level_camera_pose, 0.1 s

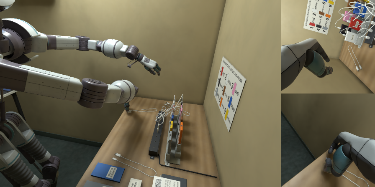R -103 693 1135, 0 100 0, -22 0 98, 8, tips 24 38 133, 26 79 135, 9 54 93. L 132 415 1229, 50 76 41, -76 17 63, 10, tips 21 -37 153, 23 -80 155, 9 -54 93. Base. Camera 718, 1 44 90, 100 -2 0
R474673534500600500478500598008t500500500i500500500m500500500 L533604557550576541424517563010t500500500i500500500m500500500 B500500500

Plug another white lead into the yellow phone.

R471677533500600500477500597009
